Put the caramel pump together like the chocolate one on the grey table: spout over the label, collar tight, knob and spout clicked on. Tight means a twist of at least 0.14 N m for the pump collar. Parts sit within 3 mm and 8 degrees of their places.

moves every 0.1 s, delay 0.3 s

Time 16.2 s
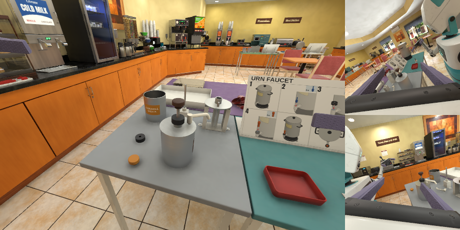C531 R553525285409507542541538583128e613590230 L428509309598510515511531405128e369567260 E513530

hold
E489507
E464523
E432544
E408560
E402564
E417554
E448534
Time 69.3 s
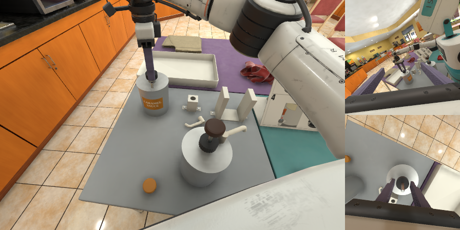C551 R479574362500600500476500597054e537519317 L396502265577510563558531424128e370560193 E483550

R499501500500446500500
R500500500500446499500
R500500500500446499500
R500500500500446500500
R500500500500459500500
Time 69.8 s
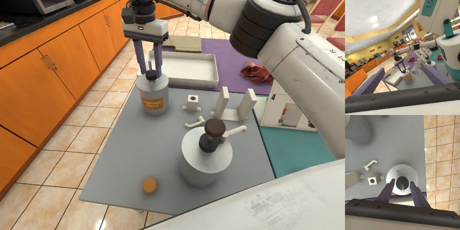C551 R479574362499600500404500529054e537520317 L396502265577510563558531424128e370560193 E483550

R501500500500481500500
hold
R500500500
hold
R500500500500500500460
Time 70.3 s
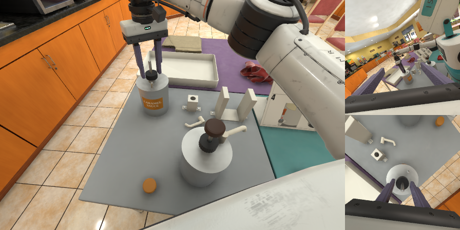C551 R479574362500600500412500452054e537520317 L396502265577510563558531424128e370560193 E483550

R500500500500500500460
R500500500500500500460
R500500500500500500460
R500500500500500500490
R500500500500500500490
R500500500500512500490
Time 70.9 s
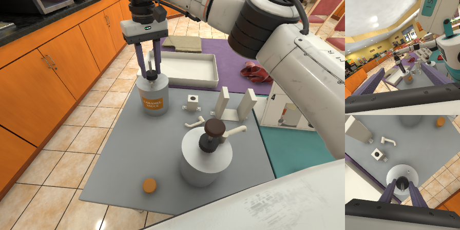C551 R479574362500600500412500452045e537520317 L396502265577510563558531424128e370560193 E483550

R500501500500534500500
R500502500500548500500
R500503500500552500500
R500504500500553500500
R500505500500553500500
R500505500500553500500
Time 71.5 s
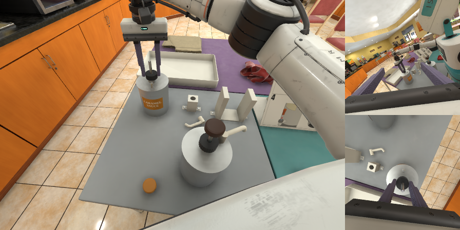C551 R479574362500600500400500504045e537520317 L396502265577510563558531424128e370560193 E483550

R500506500500553500500
R500507500500552500500
R500507500500552500500
R500508500499553500500
R500508500499553500500
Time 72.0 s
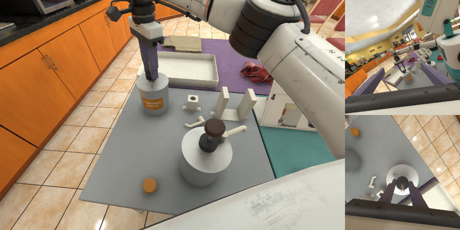C551 R479574362500600500451500587045e537520317 L396502265577510563558531424128e370560194 E483550

R500508500500553500500e501499501
R500508500500553500500
R500508500499552500500
R500508500499552500500
R500508500499553500500
